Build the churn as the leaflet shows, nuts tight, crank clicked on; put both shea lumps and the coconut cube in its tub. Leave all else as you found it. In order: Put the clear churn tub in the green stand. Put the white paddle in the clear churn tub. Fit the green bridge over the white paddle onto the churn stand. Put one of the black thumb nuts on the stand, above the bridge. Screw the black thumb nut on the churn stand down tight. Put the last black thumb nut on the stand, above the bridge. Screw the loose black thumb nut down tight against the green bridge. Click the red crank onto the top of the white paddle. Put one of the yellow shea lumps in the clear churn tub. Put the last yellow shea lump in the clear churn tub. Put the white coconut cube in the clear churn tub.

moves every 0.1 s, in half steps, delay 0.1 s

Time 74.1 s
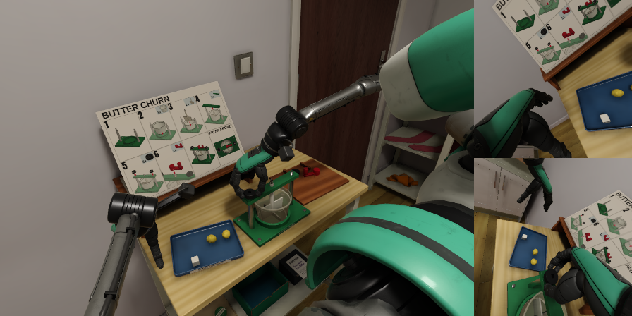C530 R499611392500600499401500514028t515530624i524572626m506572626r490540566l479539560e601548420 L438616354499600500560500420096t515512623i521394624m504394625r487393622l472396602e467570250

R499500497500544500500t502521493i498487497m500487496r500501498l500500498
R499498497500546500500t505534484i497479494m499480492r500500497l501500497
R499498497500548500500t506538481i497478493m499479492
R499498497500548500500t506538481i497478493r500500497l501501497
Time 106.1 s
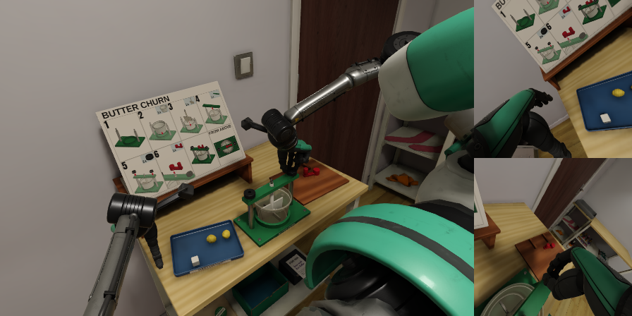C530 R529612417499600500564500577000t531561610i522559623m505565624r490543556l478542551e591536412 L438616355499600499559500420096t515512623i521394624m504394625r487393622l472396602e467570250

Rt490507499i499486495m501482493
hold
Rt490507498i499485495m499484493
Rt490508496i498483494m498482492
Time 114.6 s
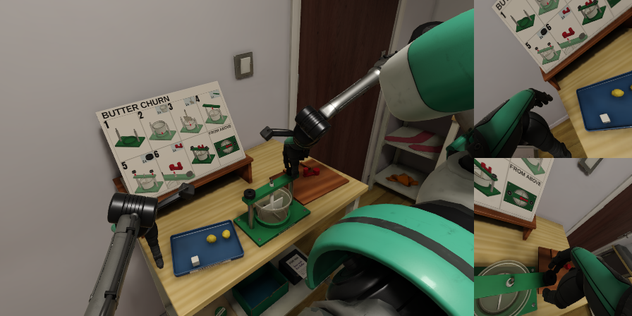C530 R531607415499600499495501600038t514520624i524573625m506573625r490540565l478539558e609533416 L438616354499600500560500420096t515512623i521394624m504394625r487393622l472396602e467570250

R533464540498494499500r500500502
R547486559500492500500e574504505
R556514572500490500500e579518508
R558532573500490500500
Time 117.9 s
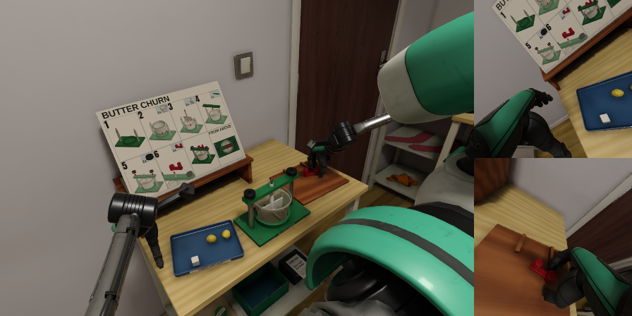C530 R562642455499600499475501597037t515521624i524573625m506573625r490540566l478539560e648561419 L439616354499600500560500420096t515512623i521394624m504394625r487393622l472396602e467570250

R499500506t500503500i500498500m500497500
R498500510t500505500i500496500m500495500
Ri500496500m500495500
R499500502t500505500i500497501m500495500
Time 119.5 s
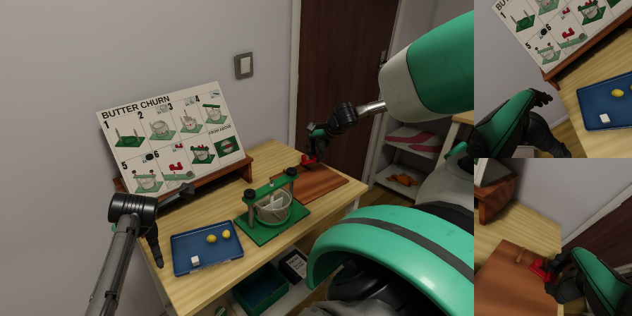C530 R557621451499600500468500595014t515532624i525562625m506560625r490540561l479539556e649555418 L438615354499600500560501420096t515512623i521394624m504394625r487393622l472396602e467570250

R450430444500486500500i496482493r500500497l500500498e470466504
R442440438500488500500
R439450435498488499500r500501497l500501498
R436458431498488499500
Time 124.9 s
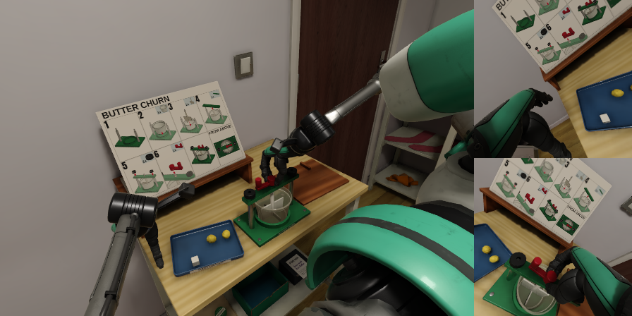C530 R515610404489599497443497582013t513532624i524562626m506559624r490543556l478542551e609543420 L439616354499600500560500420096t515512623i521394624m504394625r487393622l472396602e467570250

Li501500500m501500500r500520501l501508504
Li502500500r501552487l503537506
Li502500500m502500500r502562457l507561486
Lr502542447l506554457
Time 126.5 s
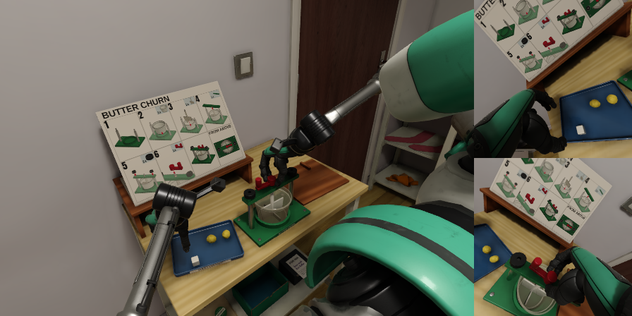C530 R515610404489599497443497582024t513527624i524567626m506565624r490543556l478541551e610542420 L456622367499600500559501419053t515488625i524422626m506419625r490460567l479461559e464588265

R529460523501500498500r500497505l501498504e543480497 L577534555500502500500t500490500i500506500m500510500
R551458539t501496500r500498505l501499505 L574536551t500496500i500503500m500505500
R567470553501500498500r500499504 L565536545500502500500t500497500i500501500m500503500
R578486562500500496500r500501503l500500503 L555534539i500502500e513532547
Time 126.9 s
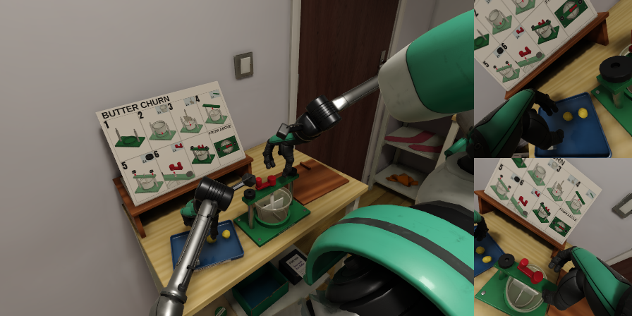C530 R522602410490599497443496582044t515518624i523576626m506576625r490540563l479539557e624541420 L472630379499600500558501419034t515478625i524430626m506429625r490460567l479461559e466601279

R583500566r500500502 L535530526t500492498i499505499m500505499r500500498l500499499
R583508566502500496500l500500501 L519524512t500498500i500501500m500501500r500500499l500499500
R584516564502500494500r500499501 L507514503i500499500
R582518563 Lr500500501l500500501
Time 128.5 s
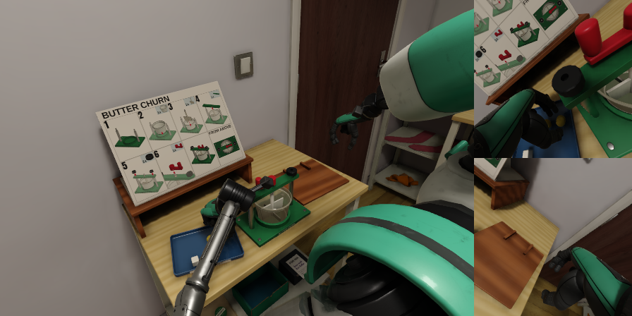C530 R585617460499600500443500582045t515517624i523577626m506576625r490540566l478539559e675567400 L479636384499600500558501419030t515476625i524431625m506431625r490460566l478461560e468604284

hold
hold
L499508502500490500500t500502500i500498500m500498500
L498518506500482500500
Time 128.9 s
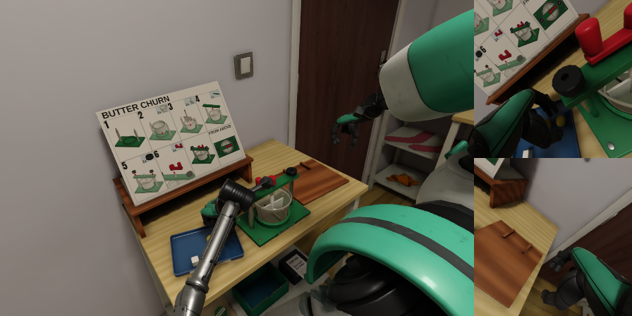C530 R585617460499600500443500582045t515517624i523577626m506576625r490540566l478539559e675567400 L478637384499600500562501421032t515476625i524430625m506430625r490460566l478461560e468605284

L498526506500486500500i500498500
L498528504502492501500
L500520500
hold
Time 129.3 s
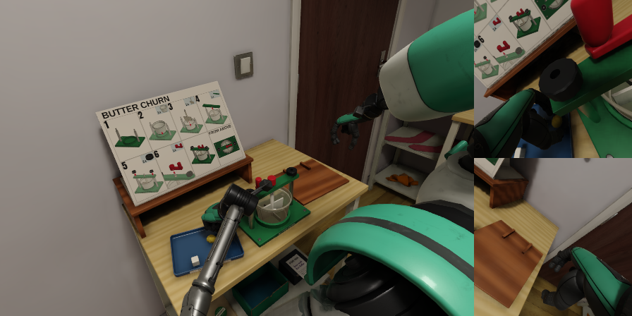C530 R585617460499600500443500582045t515517624i523577626m506576625r490540566l478539559e675567400 L478642385499600501566501425034t515478625i524429625m506429625r490460566l478461560e470607285

hold
hold
Lt500494500i500505500m500505500
hold
Lt500494500i500505500m500505500
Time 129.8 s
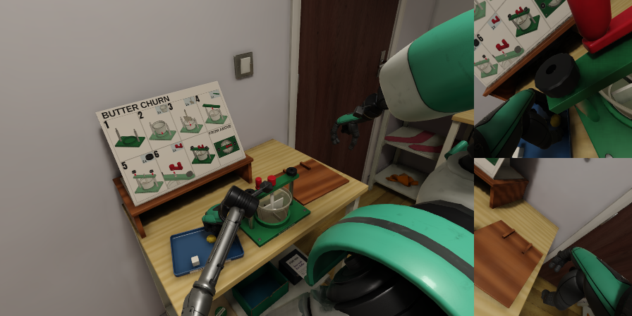C530 R585617460499600500443500582045t515517624i523577626m506576625r490540566l478539559e675567400 L478642385499600501566501425026t515474625i524432626m506433625r490460566l478461560e470607285

Lt500495500i500505500m500505500
Lt500496500i500505500m500505500
Lt500497499i500502499m500501499r500500499l501500499
L500490500r500500498l501500498
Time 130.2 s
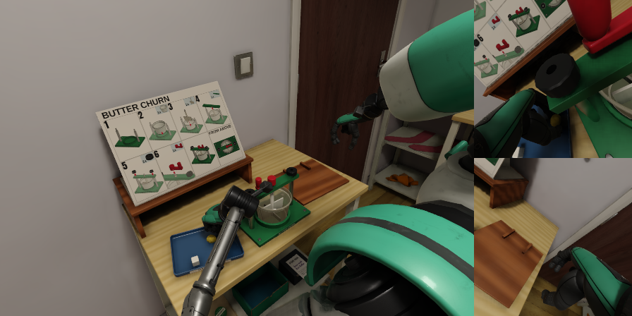C530 R585617460499600500443500582045t515517624i523577626m506576625r490540566l478539559e675567400 L478642385499600501566501425019t515470625i524436626m506437625r490460566l478461560e469607285

L500474500498502499500m500499500r500500497
L501458503499512497500t500497499i500501500m500501500l500500498
L504446506500526496500i500501500r500499498
L505440509498534495500t500499500
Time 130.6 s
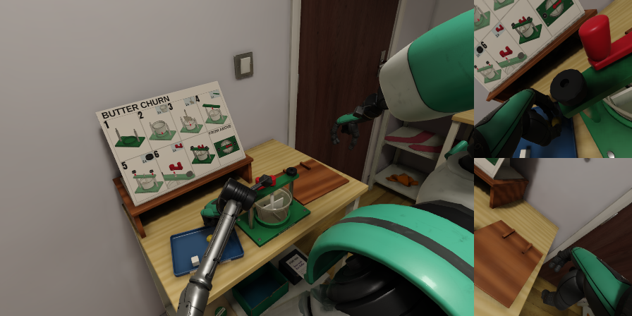C530 R585617460499600500443500582045t515517624i523577626m506576625r490540566l478539559e675567400 L478634386501600500558500419016t515467623i524437625m506437625r490460563l479461557e468604286

L507440509499536493500t500500501i500502501m500502501r500500503l500500503
L507442514499538493500t500501500i500499500m501500500r500500502l500500502
L510442517499538493500t500501500i500500501m500501500r500500503l500500502
L514444519499536491500t500498500i500502500m500502500r500500501
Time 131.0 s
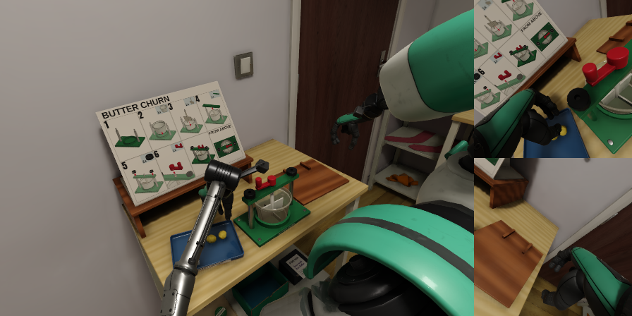C530 R585617460499600500443500582045t515517624i523577626m506576625r490540566l478539559e675567400 L480621388505600498533496406016t515468624i524437625m507438625r490459565l479461559e465600288

L514450519499532493500t500501501i500501500m500501500
L509472510500520496500t500499500i500502499m500501500
Lt500501500i500500499
Li500500501
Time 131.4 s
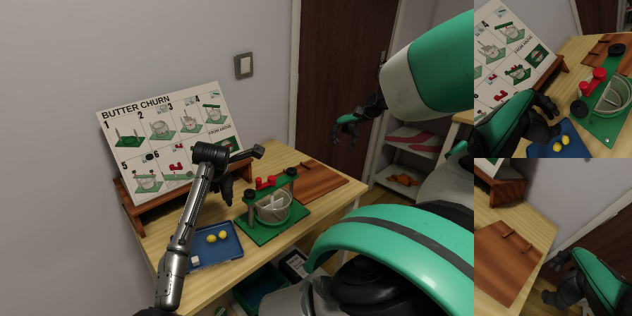C530 R585618460499600500443500582045t515517624i523577626m506576625r490540566l478539559e675567400 L482615391508600496518495402013t515467624i524439625m506439625r490460566l478461559e465598292

L499500497500500500500t500503500i500496500m500497500
L490508493t500508500i500492500m500491500
L480520487501502503500m500492500
L463540473502504505500
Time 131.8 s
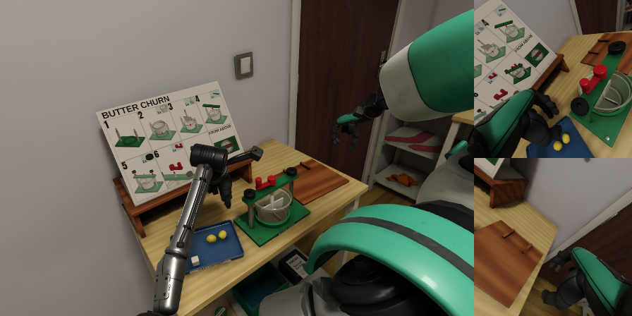C530 R585618460499600500443500582045t515517624i523577626m506576625r490540566l478539559e675567400 L480617389507600497517495402026t515474624i524433625m506432625r490460566l479461559e464598290

L452556464505508509500
L449564463507510509500
L455566468505510509500
L470558478503506508500
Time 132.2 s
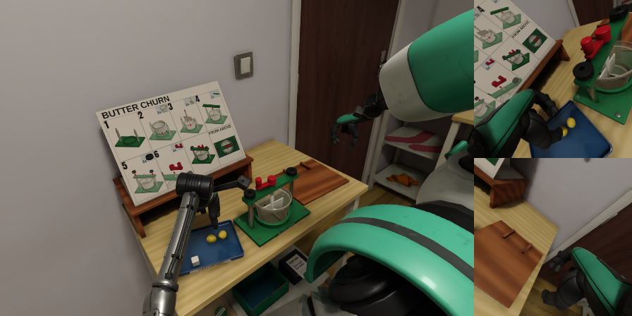C530 R585617460499600500443500582045t515517624i523577626m506576625r490540566l478539559e675567400 L470630382501600500511500401030t515475624i524431625m506431625r490460566l479461559e465598276

L485542489
L493522495
hold
hold
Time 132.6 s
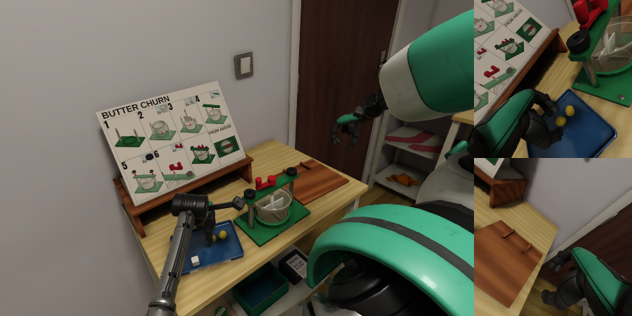C530 R585617460499600500443500582045t515517624i523577626m506576625r490540566l478539559e675567400 L468636381499600500510500400030t515476624i524431625m506431625r490460566l479461559e466598273

hold
L502510505500502500500t500502500i500498500m500498500
L503524508
L502530505
L501526503
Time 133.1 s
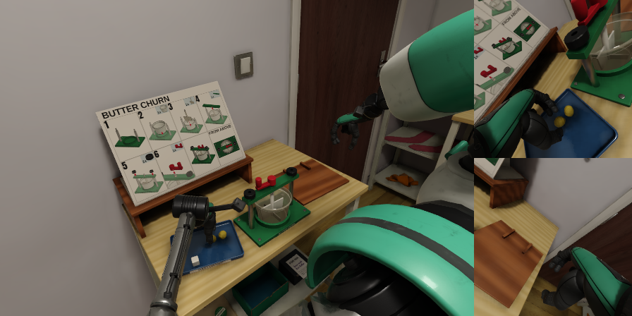C530 R585617460499600500443500582045t515517624i523577626m506576625r490540566l478539559e675567400 L468639382499600500509500400033t515477624i524429625m506429625r490460566l479461559e466600274

L502514501
hold
hold
L500500500
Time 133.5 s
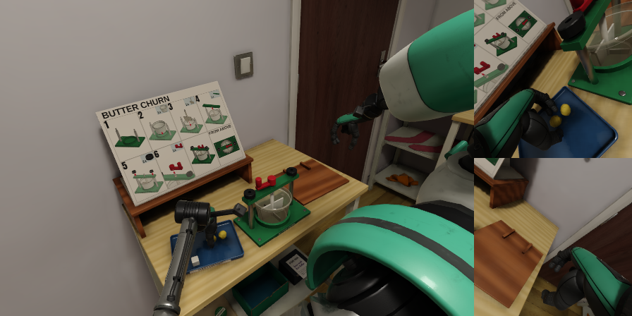C530 R585617460499600500443500582045t515517624i523577626m506576625r490540566l478539559e675567400 L468642382499600500509500400033t515477624i524429625m506429625r490460566l479461559e467601274

Lt500498500i500502500m500503500
Lt500492500i500507500m500508500
Lt500499500i500501500m500501500
Lt500498500i499500500m500500499r500500499l500500499
Lt500498500i500503500m500504500r499500500l501500500
Li500504500m500504500
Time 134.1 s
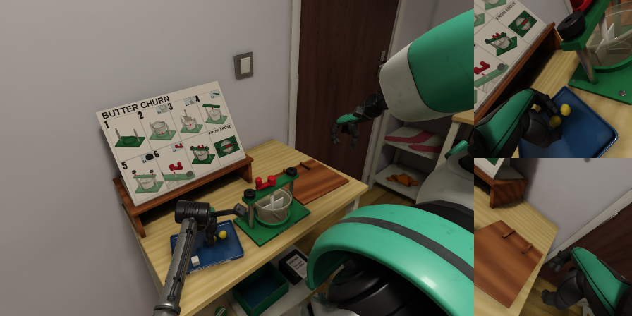C530 R585617460499600500443500582045t515517624i523577626m506576625r490540566l478539559e675567400 L468642382499600500509500400027t515474624i523432625m506432625r490460566l478461559e467601274

Lt500496500i500504500m500504500r500500501l500500501
Lt500496500i500504500m500503500
Lm500503500
Lt500499500i500500499m500501500
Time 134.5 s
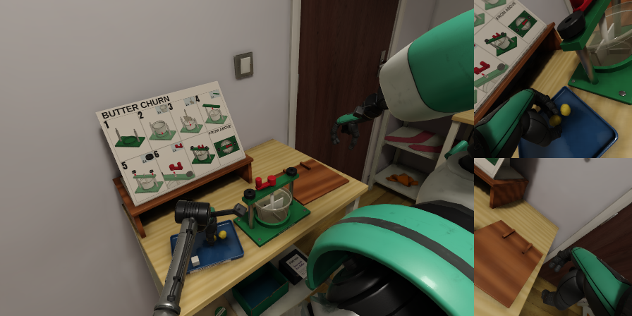C530 R585617460499600500443500582045t515517624i523577626m506576625r490540566l478539559e675567400 L468642382499600500509500400018t515470624i524437625m506437625r490460566l478461560e467601274

L500498500r500500498l501500498
L500486500t500496499i500501500m500502499r500500497
L500474500l500500498
L500470500t500497499r500500498l500500498
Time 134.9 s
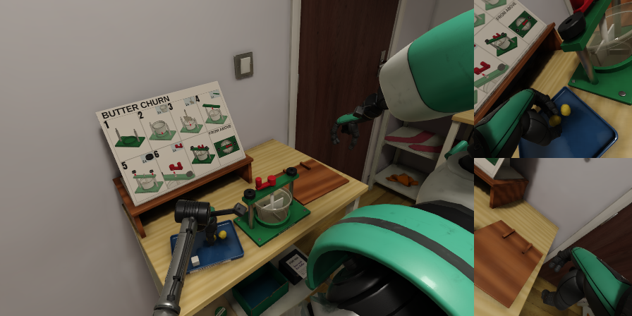C530 R585617460499600500443500582045t515517624i523577626m506576625r490540566l478539559e675567400 L468640382499600500509500400018t515469624i524437625m506437625r490460564l479461558e466600274

L500474500
L501484498
hold
L500498500
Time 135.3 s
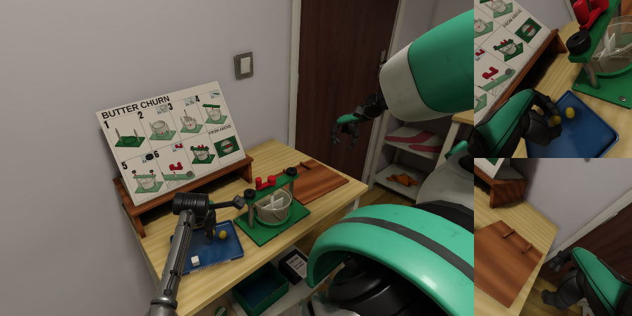C530 R585617460499600500443500582045t515517624i523577626m506576625r490540566l478539559e675567400 L468636382499600500509500400017t515469624i524437625m506438625r490460563l479461557e466599274

hold
L502496501
L505484504498502499500
L511468511498504499500
L521452522498516495500
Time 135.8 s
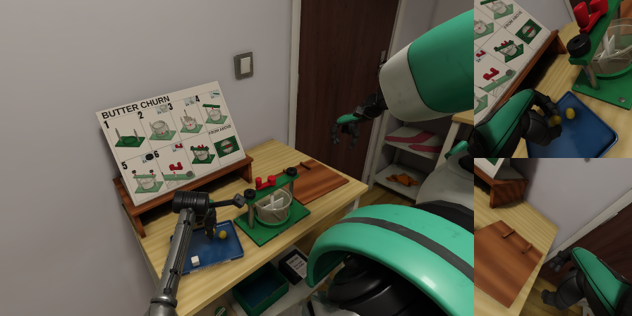C530 R585617460499600500443500582045t515517624i523577626m506576625r490540566l478539559e675567400 L469632383499600500508500400017t515469624i524437625m506438625r490460563l479461557e465599276

L532440533497530492500
L540438539495536491500
L545440541495536491500
L549444543496536489500
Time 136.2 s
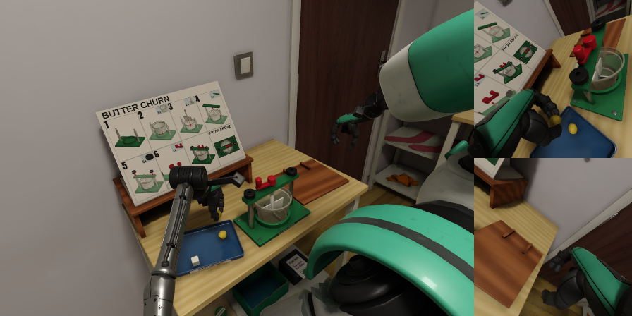C530 R585617460499600500443500582045t515517624i523577626m506576625r490540566l478539559e675567400 L476621390504600496487497401017t515469624i524437625m506438625r490460563l479461557e465598290

L552448546496536489500
L556454546495536491500
L561464546495536491500
L566480544496534489500
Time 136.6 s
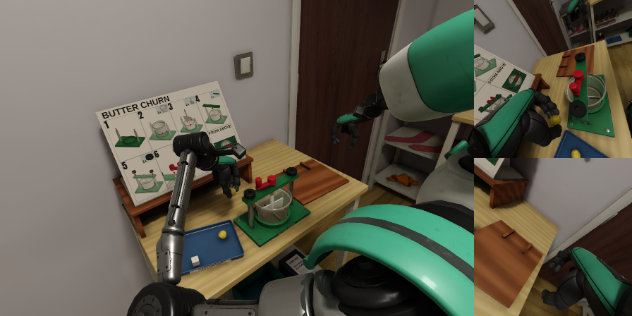C530 R585617460499600500443500582045t515517624i523577626m506576625r490540566l478539559e675567400 L488611399510599491460495409017t515469624i524437625m506438625r490460563l479461557e467596309

L570500539496534489500
L566526528495536491500
L558550516495536491500
L543560506495532491500
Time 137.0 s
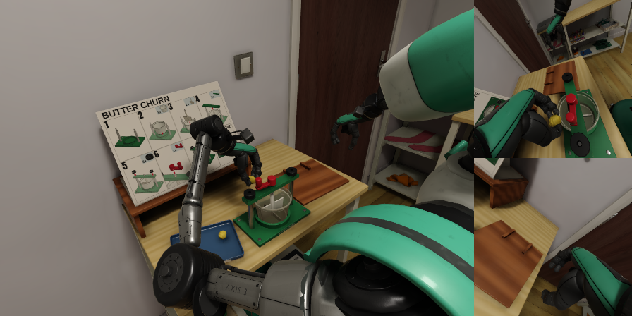C530 R585617460499600500443500582045t515517624i523577626m506576625r490540566l478539559e675567400 L502613407513598483436495423017t515469624i524437625m506438625r490460563l479461557e474597322

L529560497497526492500e517516512
L518548494500516496500
L511536494
L506518496500500500500
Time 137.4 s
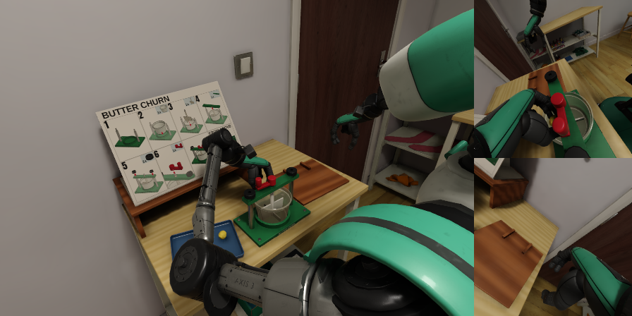C530 R585617460499600500443500582045t515517624i523577626m506576625r490540566l478539559e675567400 L508625406514597479424497435017t515469624i524437625m506438625r490460563l479461557e477600323

hold
hold
Lt500499500m500501500
L501500498t500499500i500499500m500501500
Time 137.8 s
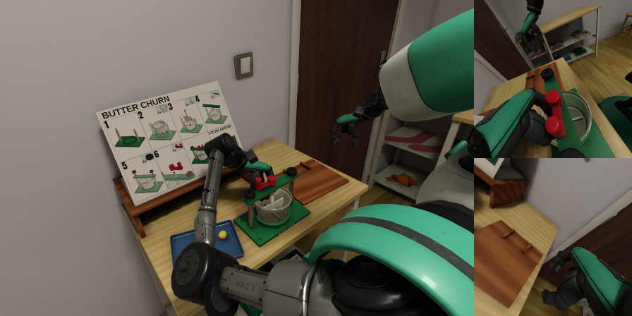C530 R585617460499600500443500582045t515517624i523577626m506576625r490540566l478539559e675567400 L509626406515597479425497434017t515469624i524437625m506438625r490460563l479461557e477601323

Lt500501500m500499500
Lt500502500i500498500m500498500
Lt500503500i500497500m500497500
Lt500503500i500496500m500497500
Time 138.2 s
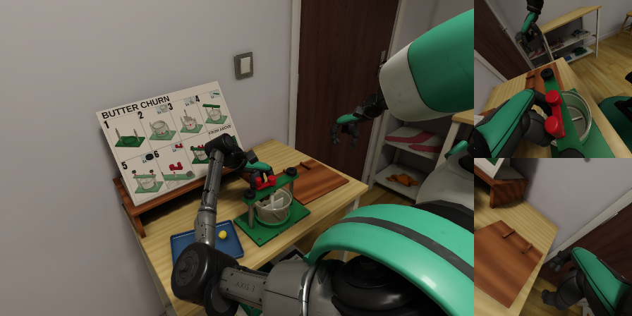C530 R585617460499600500443500582045t515517624i523577626m506576625r490540566l478539559e675567400 L509626406515597479425497434021t515472624i524436625m506436625r490460563l479461557e477601323

Lt500503500i500495500m500496500
Li500496500
Li500497500
Li500498500
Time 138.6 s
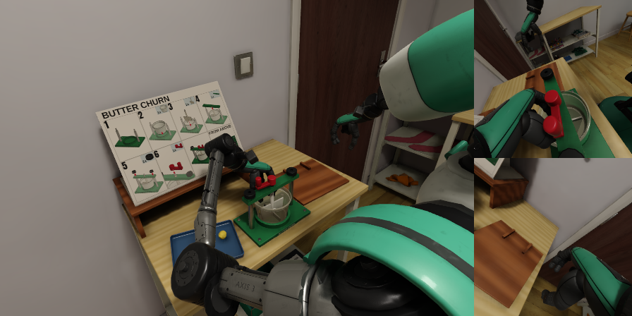C530 R585617460499600500443500582045t515517624i523577626m506576625r490540566l478539559e675567400 L509626406515597479425497434028t515474624i524431625m506432625r490460563l479461557e477601323

L497490501i501500500
L494474504500502500500i500501500
L486452507502508501500i500501500m500499500
L479428508506516501500r500500501l500500501
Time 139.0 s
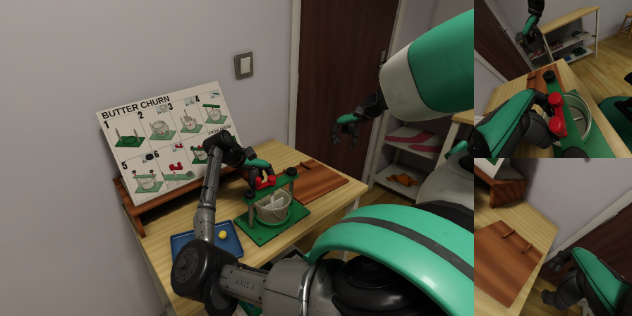C530 R585617460499600500443500582045t515517624i523577626m506576625r490540566l478539559e675567400 L507621407514597479423497436028t515474624i524431625m506432625r490460563l479461557e477598325

L469412506508524501500t500501500r500500502l500500502
L459406500510530502500
L445412485510532502500r500500502l500500502
L432430466510532502500e479452498
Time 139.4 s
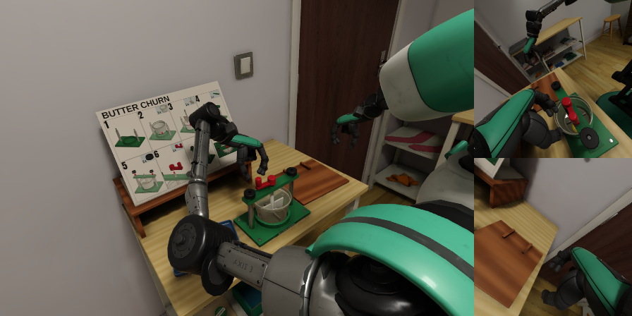C530 R585617460499600500443500582045t515517624i523577626m506576625r490540566l478539559e675567400 L498602406509598484411500454030t515475624i524431625m506431625r490460565l478461559e476587330

L425466451510532502500e465462470
L425512437510530502500e457478447
L434550435510530502500e463504439
L449576441510532502500
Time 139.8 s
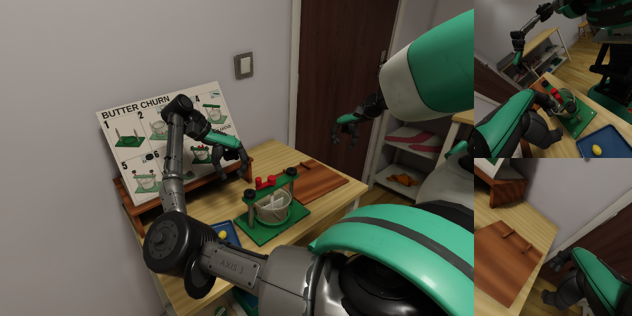C530 R585617460499600500443500582045t515517624i523577626m506576625r490540566l478539559e675567400 L483602394504599490403501475030t515475624i524431625m506431625r490460566l478461559e468583320

L461592453510532502500
L470598463509532504500
L480598472509530504500
L487592479508528501500
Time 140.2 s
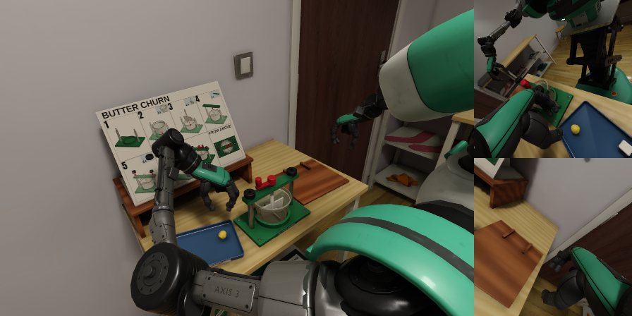C530 R585617460499600500443500582045t515517624i523577626m506576625r490540566l478539559e675567400 L476623386500600497400500499030t515475624i524431625m506431625r490460566l478461559e467591312

L494576489506520501500
L498554495
L501530498
L500512500
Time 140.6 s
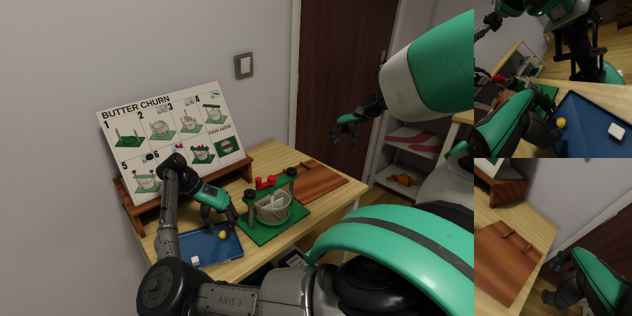C530 R585617460499600500443500582045t515517624i523577626m506576625r490540566l478539559e675567400 L475636384500600500400500508030t515475624i524431625m506431625r490460566l478461559e468596311

hold
hold
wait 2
L500502500500508500500t500502500i500498500m500498500
L500504500500518500500
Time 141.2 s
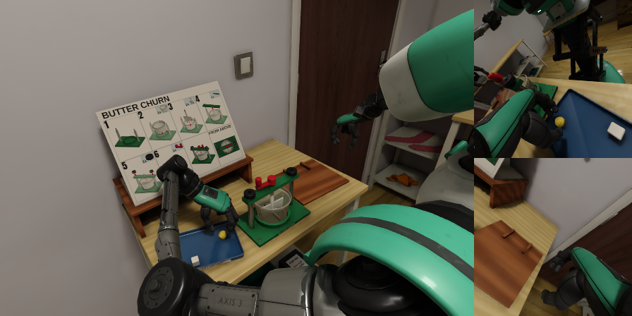C530 R585617460499600500443500582045t515517624i523577626m506576625r490540566l478539559e675567400 L475636385500600500400500509030t515475624i524431625m506431625r490460566l478461559e468596311

L502506501500526500500t500502500m500498500e504488521
L502508501500530500500
L501510503501530503500e503478523
L501514503501528503500e501476522
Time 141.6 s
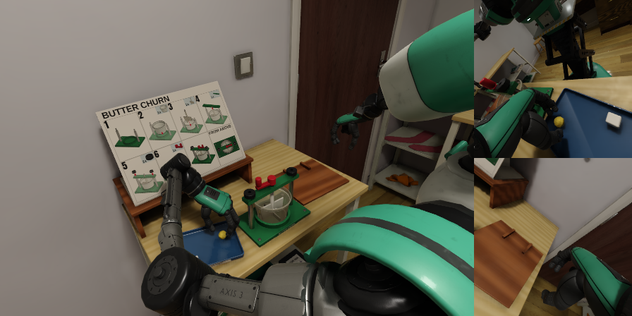C530 R585617460499600500443500582045t515517624i523577626m506576625r490540566l478539559e675567400 L475638385500600500404500528034t515477624i524429625m507429625r490460566l478461559e469593316

L499518502500518500500e500484515
L500522500e501496507
L498514499
hold
